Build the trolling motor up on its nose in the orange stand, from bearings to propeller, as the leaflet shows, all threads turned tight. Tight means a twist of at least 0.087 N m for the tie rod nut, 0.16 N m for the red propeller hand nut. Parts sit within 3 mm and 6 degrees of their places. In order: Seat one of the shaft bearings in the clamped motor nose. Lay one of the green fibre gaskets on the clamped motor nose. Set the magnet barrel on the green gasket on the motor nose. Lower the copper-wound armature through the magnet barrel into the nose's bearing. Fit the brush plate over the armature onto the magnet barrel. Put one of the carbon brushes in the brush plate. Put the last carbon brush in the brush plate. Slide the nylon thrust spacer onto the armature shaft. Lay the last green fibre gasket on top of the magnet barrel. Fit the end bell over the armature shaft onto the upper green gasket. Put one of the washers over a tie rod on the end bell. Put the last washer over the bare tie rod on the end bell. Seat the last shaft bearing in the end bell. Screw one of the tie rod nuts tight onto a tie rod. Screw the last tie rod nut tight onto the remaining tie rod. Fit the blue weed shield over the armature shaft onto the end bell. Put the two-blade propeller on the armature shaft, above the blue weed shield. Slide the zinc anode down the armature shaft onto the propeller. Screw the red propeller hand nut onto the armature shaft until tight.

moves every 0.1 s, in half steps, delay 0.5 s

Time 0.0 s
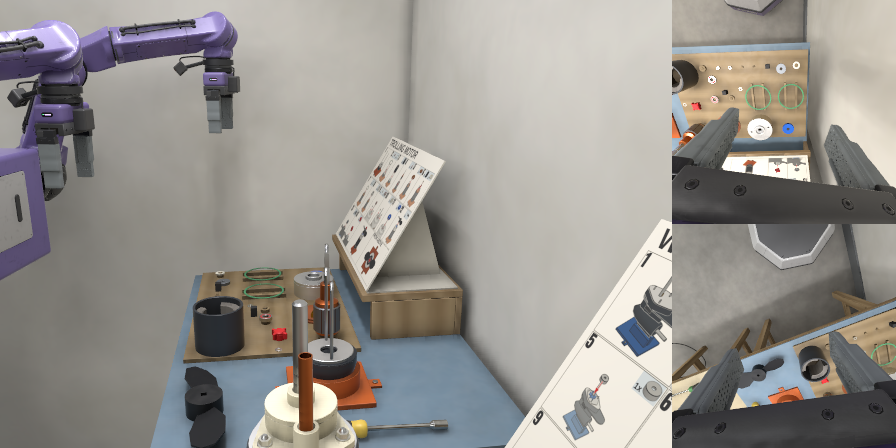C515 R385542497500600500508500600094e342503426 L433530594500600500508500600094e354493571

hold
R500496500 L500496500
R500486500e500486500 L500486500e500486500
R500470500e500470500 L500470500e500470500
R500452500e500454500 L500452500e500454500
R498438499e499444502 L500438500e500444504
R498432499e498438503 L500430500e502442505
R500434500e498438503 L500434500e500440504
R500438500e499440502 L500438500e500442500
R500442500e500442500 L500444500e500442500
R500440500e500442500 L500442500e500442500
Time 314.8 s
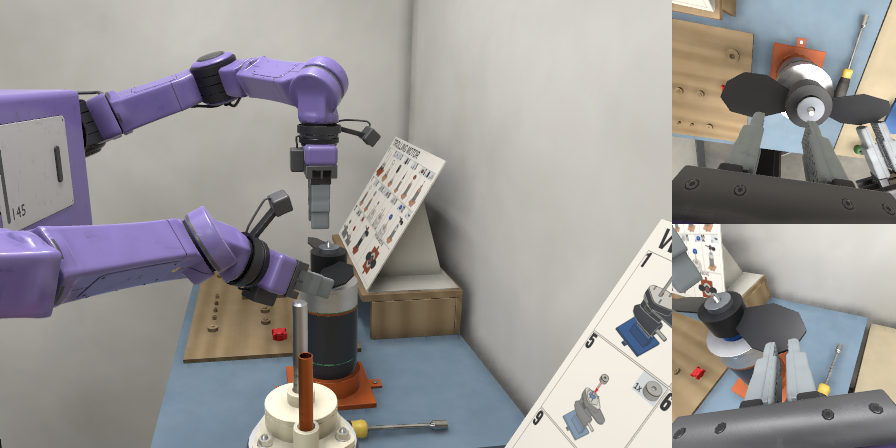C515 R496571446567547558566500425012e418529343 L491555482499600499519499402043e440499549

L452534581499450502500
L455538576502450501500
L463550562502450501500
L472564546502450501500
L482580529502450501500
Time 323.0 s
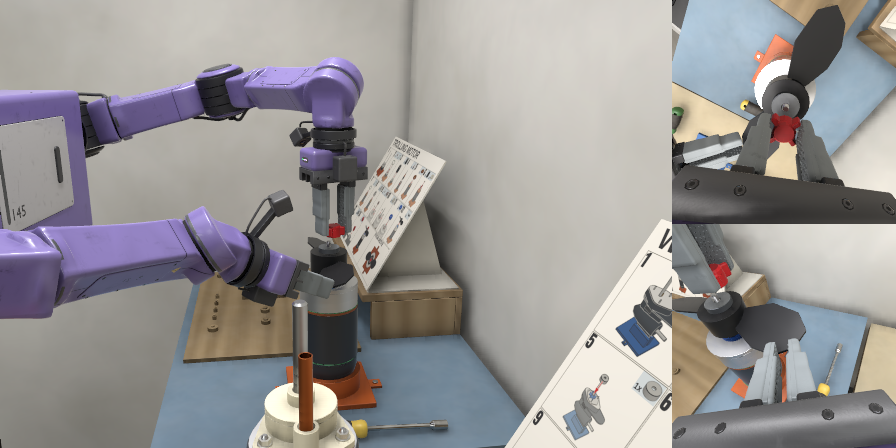C515 R496571446567547558566500425012e418529343 L499557469500600500588500548030e446505535

hold
L500502500498500499500
hold
hold
L500502500500546500500
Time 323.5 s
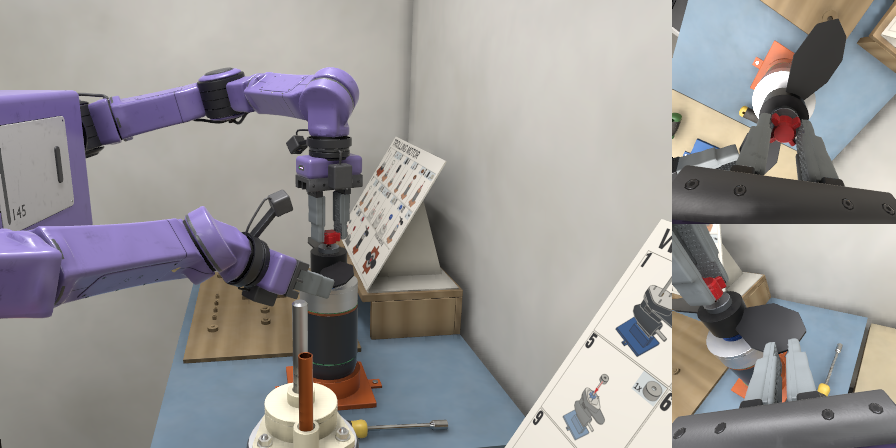C515 R496571446567547558566500425012e418529343 L497560472499600500588500548030e446507538

L500502500498592499500
L500502500498632499500
L500502500498648499500
L500502500500652500500
L501502498500654500500
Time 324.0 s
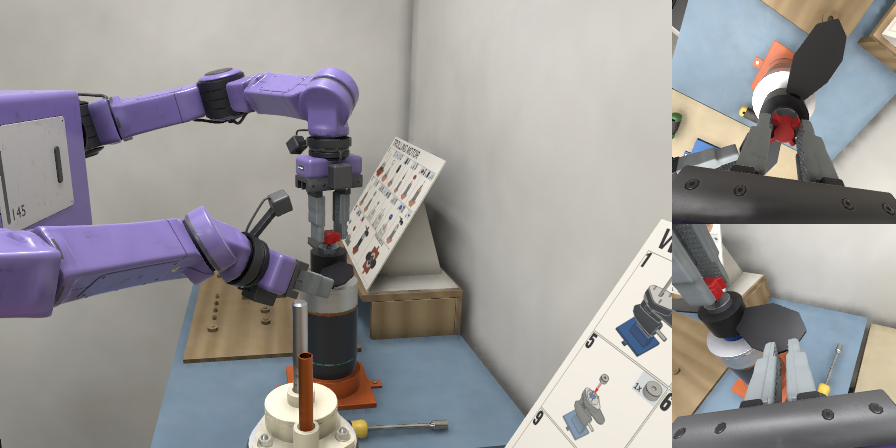C515 R496571446567547558566500425012e418529343 L497560472500600500588500548030e446507538

L501502498500654500500
L500502500500656500500
L500502500498656499500
L500502500500656500500
L500502500500654500500
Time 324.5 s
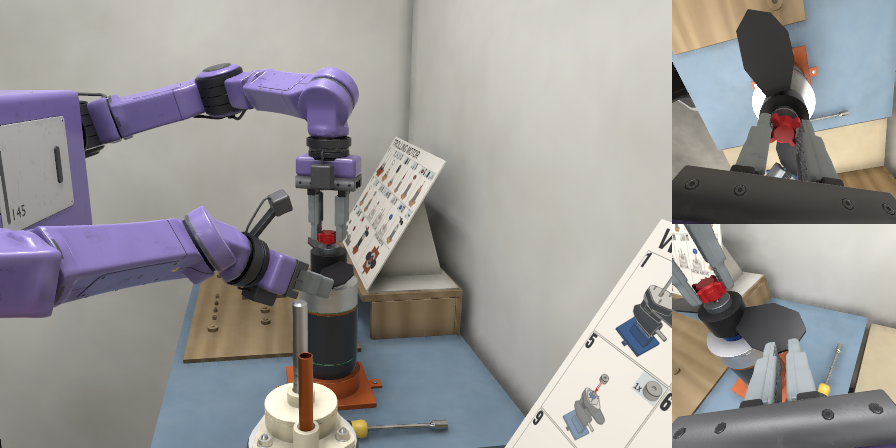C515 R496571446567547558566500425012e418529343 L497561472500600500593500463030e445505538

L500502500500654500500
L500502500500654500500
L502502501500654500500
L502502501500654500500
L502502501500654500500
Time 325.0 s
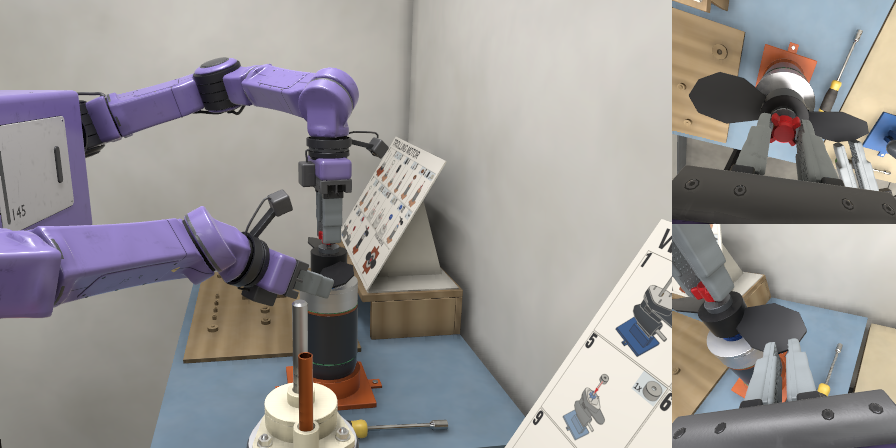C515 R496571446567547558566500425012e418529343 L497561472500600500515500401030e445502537

L500502500500654500500
L500502500500656500500
L500502500500656500500
L500502500500656500500
L502502501500654500500
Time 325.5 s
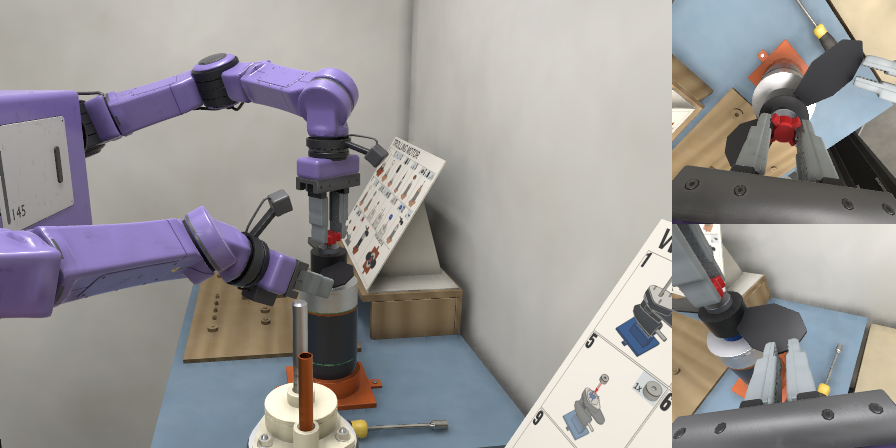C515 R496571446567547558566500425012e418529343 L497561472500600500416500446030e444500537

L502502501500654500500
L502500501500654500500
L500500500501648498500
L500500500501608498500
L500500500501564498500
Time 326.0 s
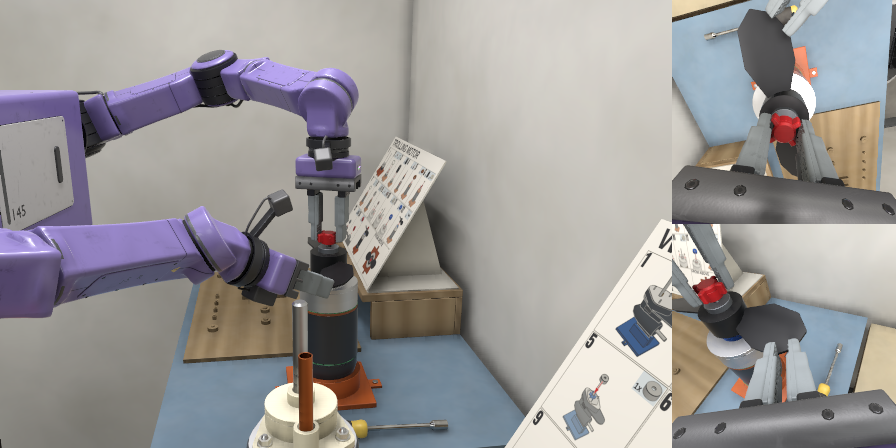C515 R496571446567547558566500425012e418529343 L497561472500600500411500545030e444499537

hold
hold
L502500501500502500500
hold
hold
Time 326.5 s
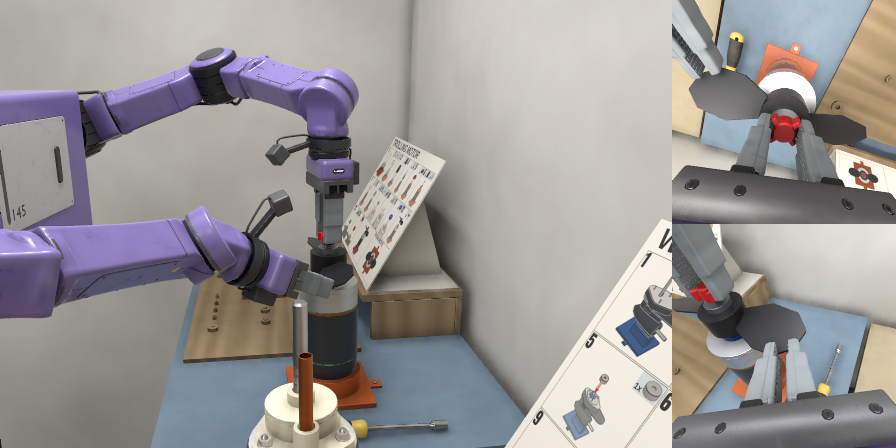C515 R496571446567547558566500425012e418529343 L497561472500600500473500596030e444498536

L500500500501454498514
L500500500501406498500
L500500500500368500500
L500500500500352500500
L500500500500348500500
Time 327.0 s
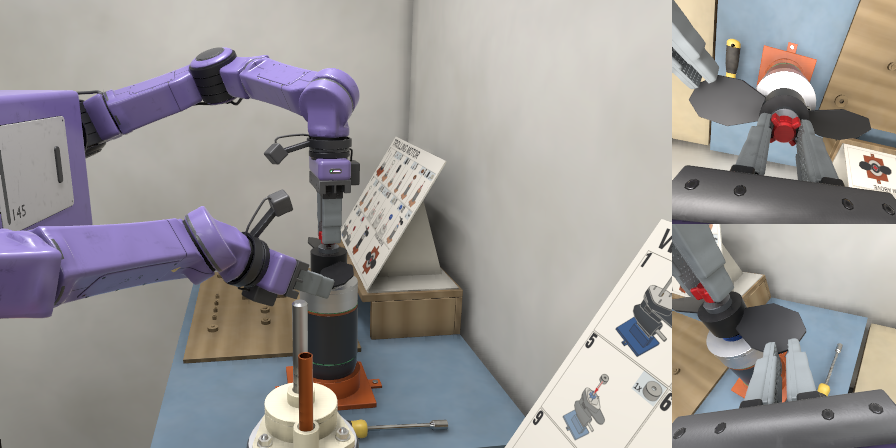C515 R496571446567547558566500425012e418529343 L497561472500600500480500598030e444498536

L500500500500346500500
L498500499500346500500
L498500499500346500500
L500500500500346500500
L500500500500346500500e504514505
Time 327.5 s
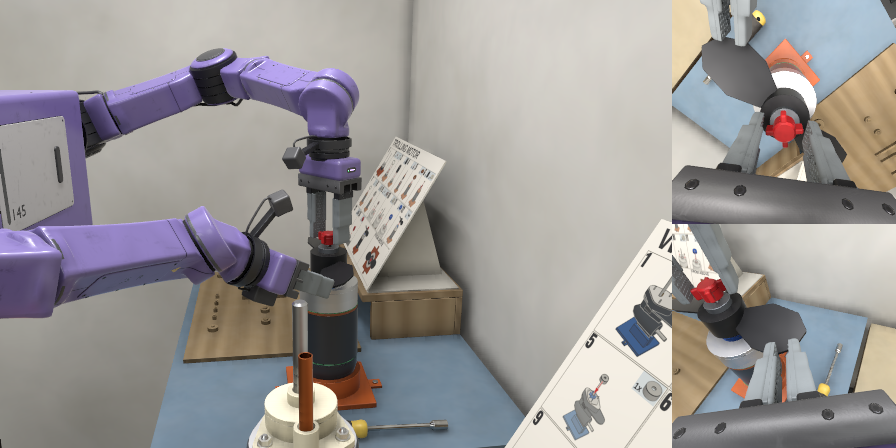C515 R496571446567547558566500425012e418529343 L497561472500600500417500556044e444498536

L500500500500346500500
L500500500500344500500
L499502502500344500500
L499500502500344500500
L499500502500346500500
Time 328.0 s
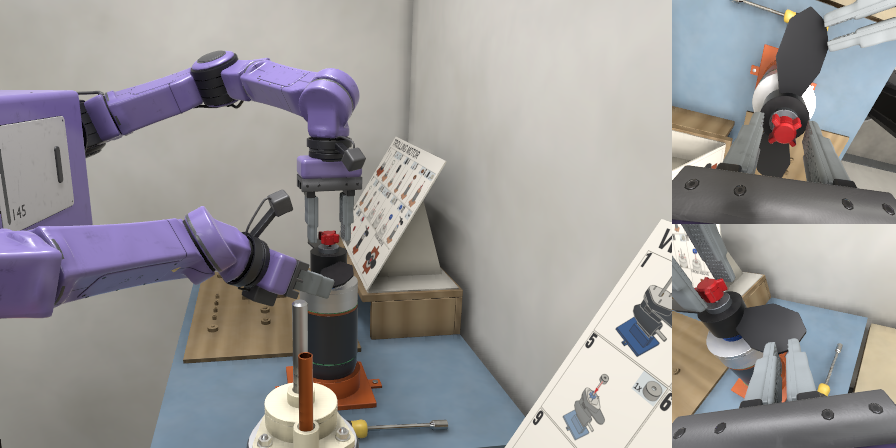C515 R496571446567547558566500425012e418529343 L497561472500600500410500457044e444500537

L500500500500346500500
L500500500500346500500
L500500500500346500500
L500500500500346500500
L498500499500346500500
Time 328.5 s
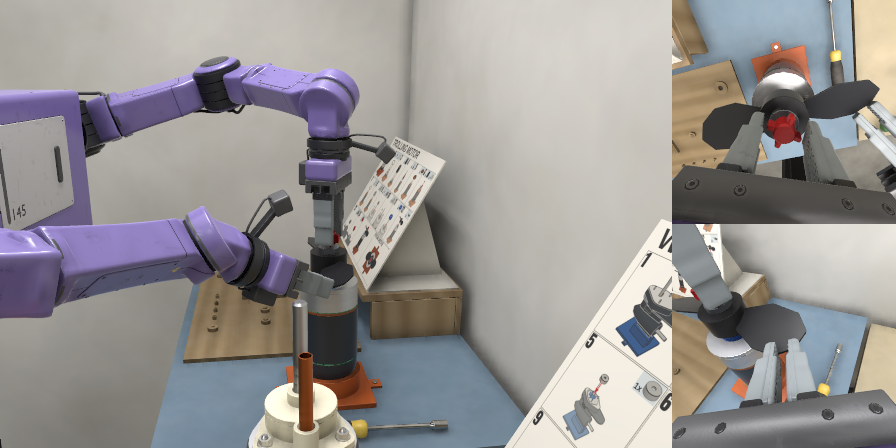C515 R496571446567547558566500425012e418529343 L497561472500600500493500400044e445502538

L500500500500346500500
L500500500499354502500
L500500500499392502500
L500498500499436502500
hold
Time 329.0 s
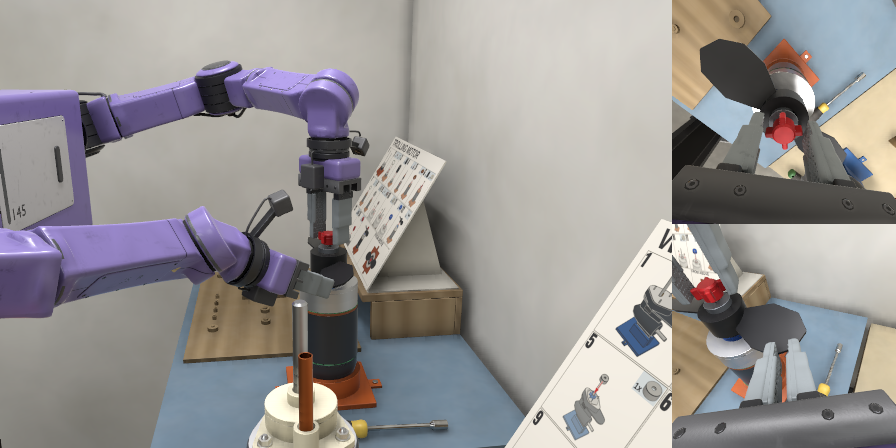C515 R496571446567547558566500425012e418529343 L497561472500600499576500435044e445504538

L500500500
hold
L500500500500500500481
hold
hold
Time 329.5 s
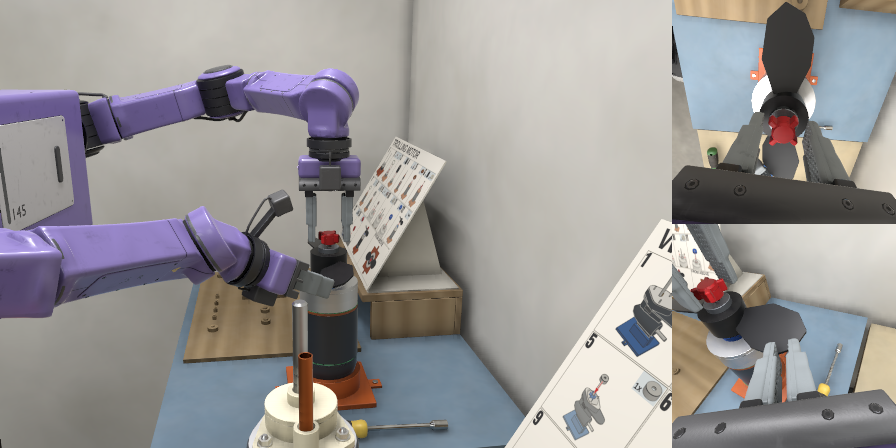C515 R496571446567547558566500425012e418529343 L497561472500600499600500506044e446506539

L500500500
L500500500500508500500
L500500500501548498494
L500500500501592498500
L500500500501628498500
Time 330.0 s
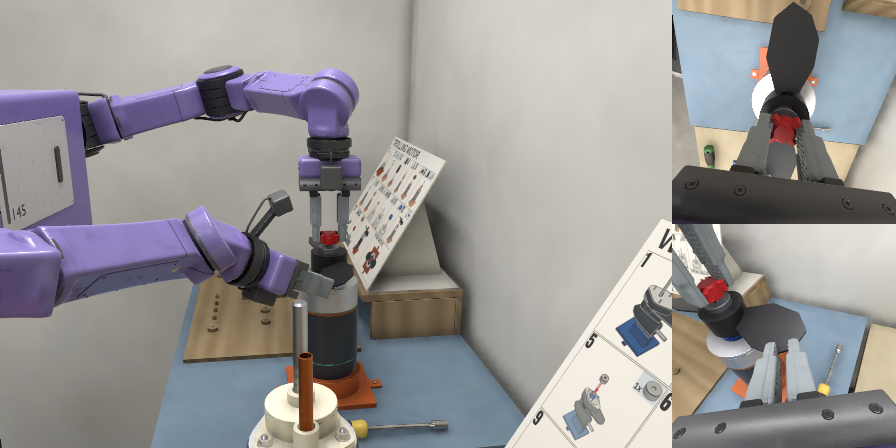C515 R496571446567547558566500425012e418529343 L497561472500600499600500509030e446506539

L500500500500646500500
L500500500500652500500
L500500500500654500500
L500500500499654497500
L500500500499654497500
L500500500501654498500
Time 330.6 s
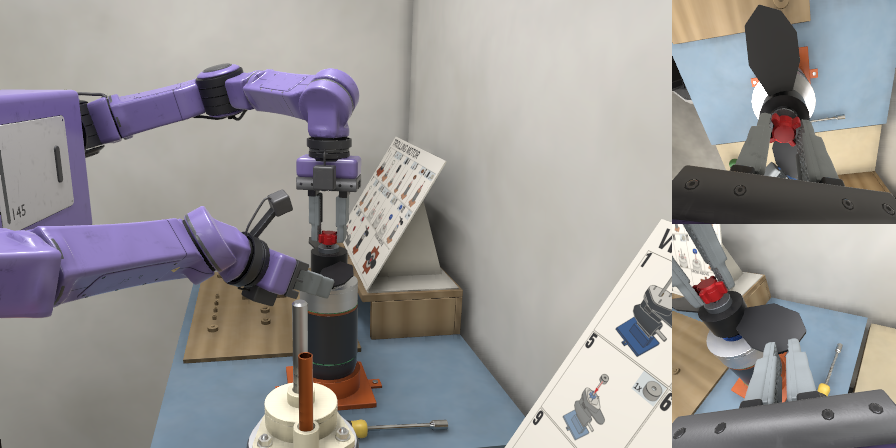C515 R496571446567547558566500425012e418529343 L497561472500600499593500463030e445504538

L502500501500656500500
L502500501500656500500
L502500501498656499500
L500500500498654499500
L500500500498654499500
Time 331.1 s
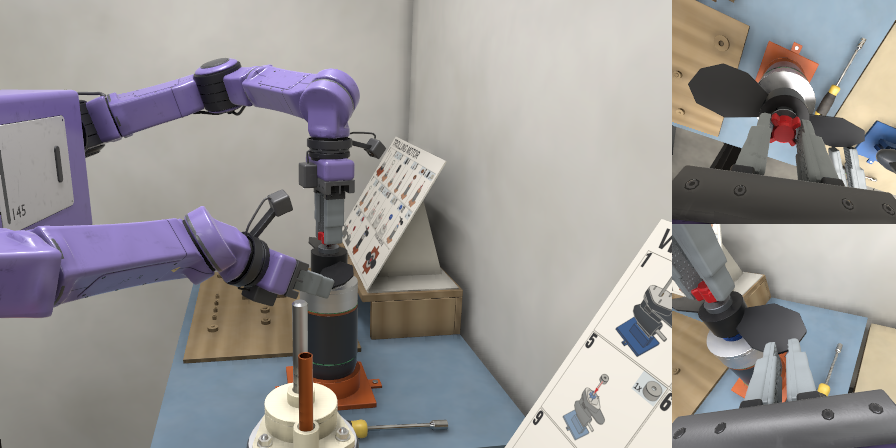C515 R496571446567547558566500425012e418529343 L497561472499600500525500403030e445502537

L500500500498654499500
L500500500498654499500
L501500498500654500500
L501500498500654500500
L501500498500656500500
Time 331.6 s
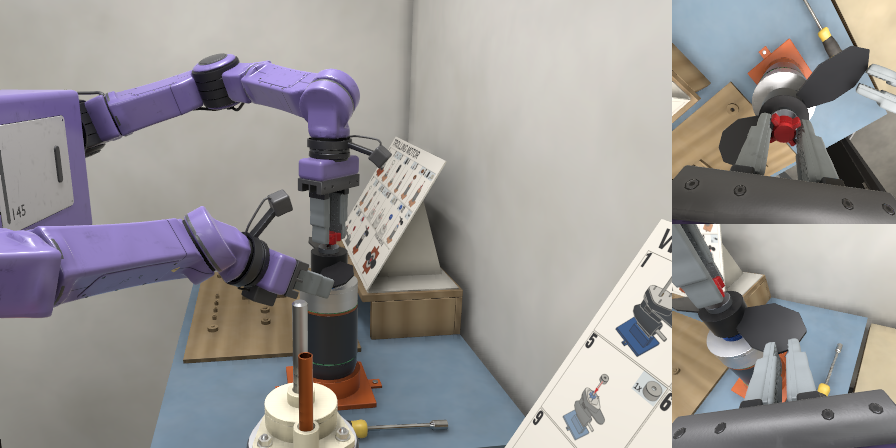C515 R496571446567547558566500425012e418529343 L497561472499600500429499430030e445500537

L500500500498656499500
L500500500498656499500
L500500500500646500500
L500500500500608500500
hold
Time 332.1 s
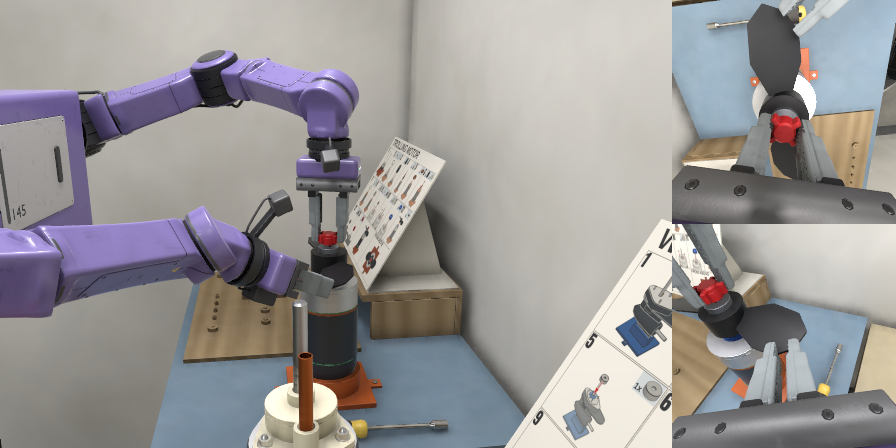C515 R496571446567547558566500425012e418529343 L497561472500600501407500536030e444499536

L500500500500526500500
hold
hold
hold
L500500500500454500514
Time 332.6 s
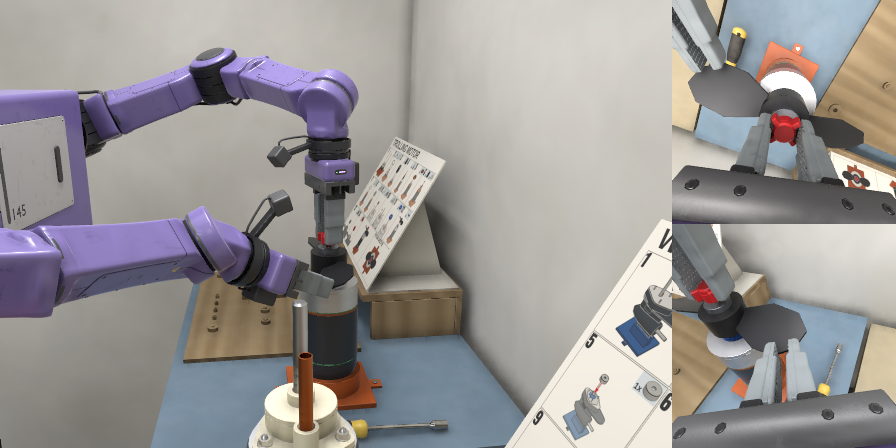C515 R496571446567547558566500425012e418529343 L497561472500600500473500596030e444498536

L500500500500408500500
L500500500500368500500
L500500500500352500500
L500500500500348500500
L500500500500346500500
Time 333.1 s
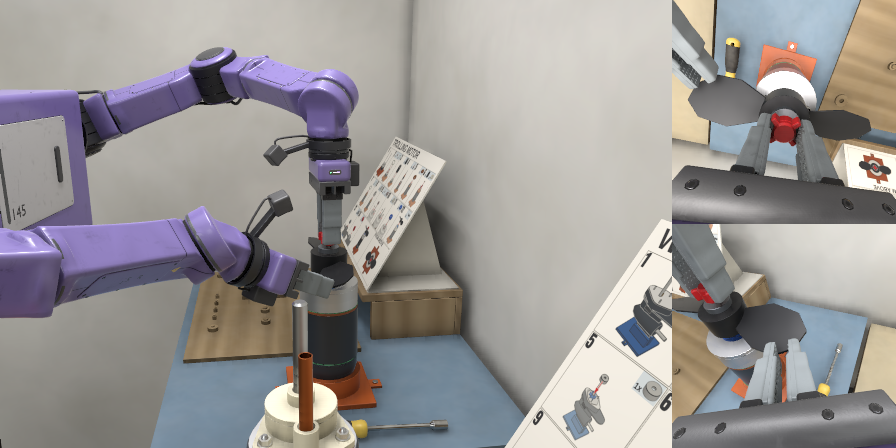C515 R496571446567547558566500425012e418529343 L497561472500600500480500598030e444498536

L498500499498346499500
L498500499498346499500
L499500502500346500500
L499500502500346500500e504514505
L500498500500346500500
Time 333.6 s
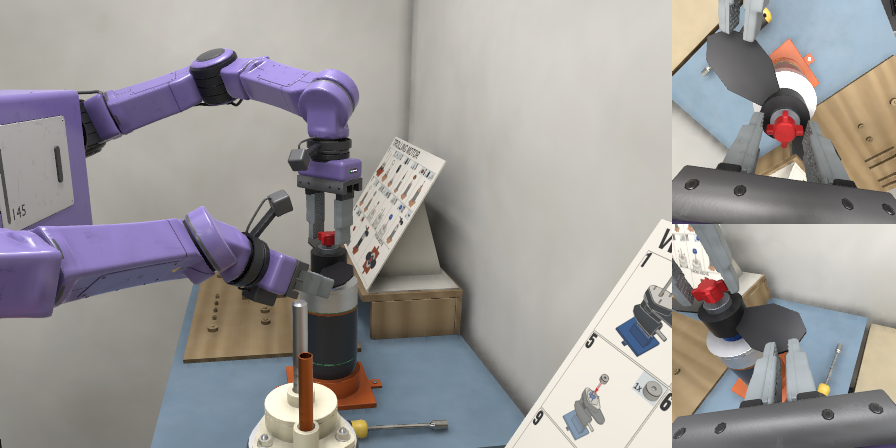C515 R496571446567547558566500425012e418529343 L497561472500600501412500547044e444499536

L500500500500344500500
L500500500500344500500
L500500500500344500500
L500500500500346500500
L500500500500346500500
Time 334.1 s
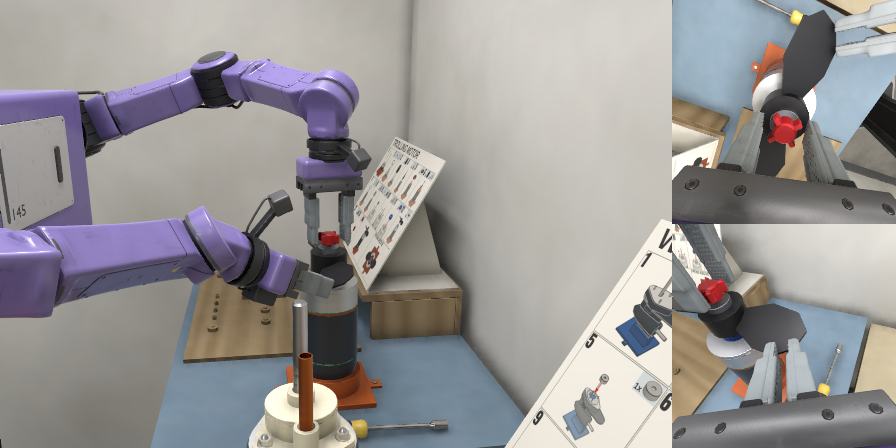C515 R496571446567547558566500425012e418529343 L497561472500600500415500448044e445500537

L500500500500346500500
L500500500500346500500
L500500500500346500500
L500500500500346500500
L500500500500346500500
